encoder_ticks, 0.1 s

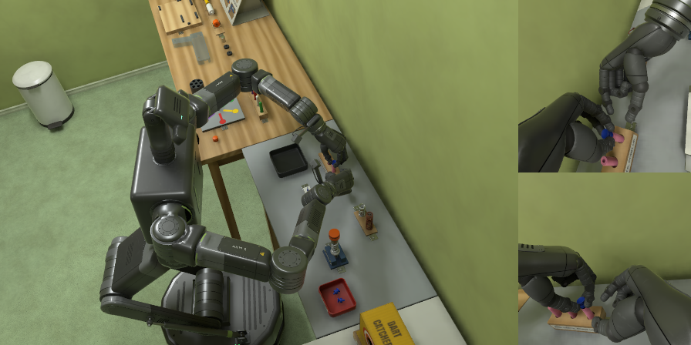R joints 87 22 -101 95 -147 23 -58, 528 125 76, -11 80 -59, 99 13 0, 14, tips 14 26 125, 15 67 126, 7 43 74, -10 40 66, -22 39 59. L joints 83 52 -79 108 66 -60 29, 523 170 80, 0 0 -100, -87 50 0, 6, tips 15 -37 124, 24 -57 125, 7 -59 125, -10 -40 64, -21 -39 58. Torso joints 229. Base. Camera 416 -1013 1466, -8 64 -76, 99 -3 -14
3041,2304,895,3124,370,2310,1383,14,14,26,125,15,67,126,7,43,74,-10,40,66,-22,39,59,2989,2644,1154,3282,2796,1360,2381,6,15,-37,124,24,-57,125,7,-59,125,-10,-40,64,-21,-39,58,229,0,0,2048

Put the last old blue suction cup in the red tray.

3041,2304,896,3124,370,2310,1383,14,14,25,125,15,67,126,7,43,74,-10,40,66,-21,39,59,2989,2644,1154,3283,2796,1360,2381,0,16,-48,120,23,-52,123,6,-54,123,-10,-40,61,-20,-39,56,229,0,0,2048
